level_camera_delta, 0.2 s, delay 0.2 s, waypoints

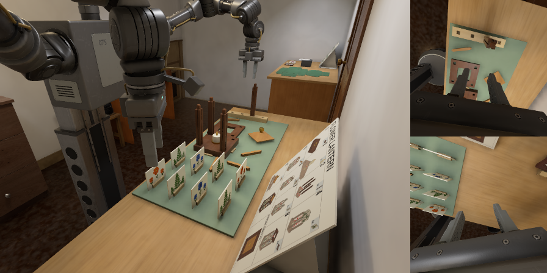R -101 226 377, 0 100 0, 4 0 -100, 58. L 218 247 1127, -1 100 0, 88 0 -48, 38. Base. Camera 1312, 0 46 89, 100 1 0

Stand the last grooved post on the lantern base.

R500500500499500500500 L542518542500500499500 B500500500
